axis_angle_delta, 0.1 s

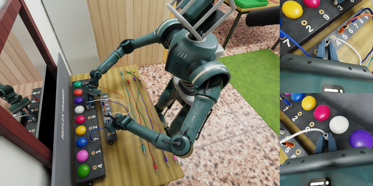R 645 -81 61, 43 57 -70, 79 -61 -1, 12. L 541 87 62, 43 -56 -71, -79 -61 0, 11. Base. Camera 511 611 930, -20 -61 -76, -96 29 2

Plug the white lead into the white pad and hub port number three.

right position: 0.0 0.0 0.1; rotation: 0.00 1.00 0.00 0.5; gripper: 2.7
left position: 0.0 0.0 0.1; rotation: -0.74 0.52 0.42 0.1; gripper: 2.6
base: 0.0 0.0 0.0
